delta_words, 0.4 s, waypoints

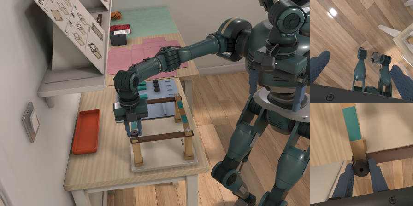R -128 674 855, 0 100 0, 99 0 13, 27. L 267 442 667, 0 100 0, -65 0 76, 110. Base. Camera 840, -4 55 84, 100 8 0

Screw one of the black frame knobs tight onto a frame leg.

R down 1 cw 14 close 27 L right 0 B500500500
